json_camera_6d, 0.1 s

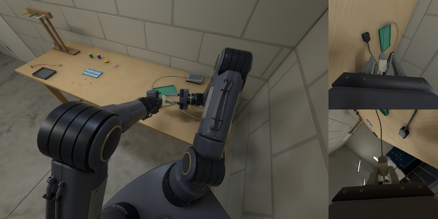R 16 -63 740, -99 -5 16, 0 96 26, 29. L -31 -61 725, 27 -24 93, 0 -97 -25, 52. Camera 690, 0 -60 -80
{"right": {"position": [0.016, -0.063, 0.740], "rotation": [0.168, -0.259, 0.951, -0.004, 0.965, 0.263], "gripper": 0.029}, "left": {"position": [-0.031, -0.061, 0.725], "rotation": [-0.963, -0.070, 0.261, 0.001, -0.967, -0.254], "gripper": 0.052}}

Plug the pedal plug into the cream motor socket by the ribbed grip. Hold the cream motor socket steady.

{"right": {"position": [0.013, -0.062, 0.740], "rotation": [0.164, -0.303, 0.939, 0.020, 0.952, 0.304], "gripper": 0.000}, "left": {"position": [-0.054, -0.056, 0.682], "rotation": [-0.967, -0.067, 0.245, 0.022, -0.983, -0.184], "gripper": 0.052}}
